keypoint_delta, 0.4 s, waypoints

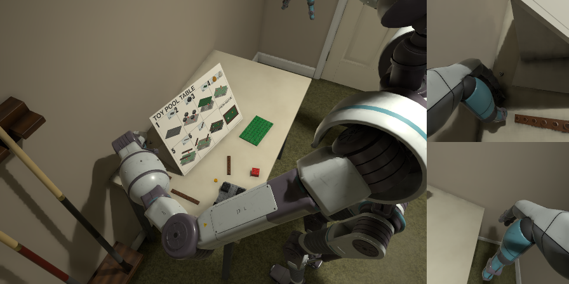R 385 754 1325, 0 100 0, -77 0 64, 119, tips 21 -14 152, 30 130 154, 6 130 155. L -317 1102 772, -10 99 0, 5 0 -100, 52, tips 22 -22 153, 29 -95 154, 6 -93 154. Camera 1866, 0 80 61, 100 0 0

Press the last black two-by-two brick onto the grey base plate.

R500500500500500500500500500t500500500i500500500 L496500494509500512510500488t500488498i500508499m500505499
